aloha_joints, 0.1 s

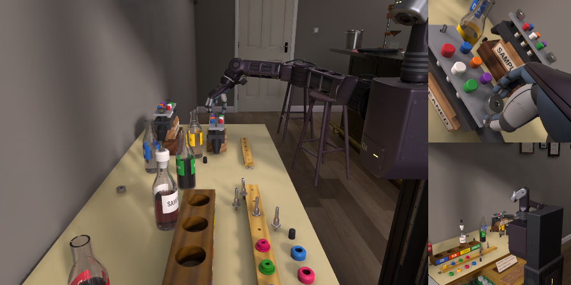R joints 108 71 -107 56 119 -65 -43, 521 -500 930, 0 0 -100, 93 38 0, 36, tips 13 14 104, 20 62 105, 5 62 105, -8 34 55, -18 33 50. Torso joints 549. Base. Camera 493 702 1245, 3 -94 -35, -100 -3 -1
[1.892, 1.240, -1.874, 0.973, 2.076, -1.128, -0.755, 0.44, 0.013, 0.014, 0.104, 0.020, 0.062, 0.105, 0.005, 0.062, 0.105, -0.008, 0.034, 0.055, -0.018, 0.033, 0.050, 0.549, 0.000, 0.000, 0.000]

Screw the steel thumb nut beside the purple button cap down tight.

[1.849, 1.190, -1.833, 0.852, 2.156, -1.222, -0.940, 0.29, 0.013, 0.021, 0.103, 0.019, 0.059, 0.105, 0.005, 0.060, 0.104, -0.009, 0.034, 0.055, -0.018, 0.033, 0.050, 0.549, 0.000, 0.000, 0.000]
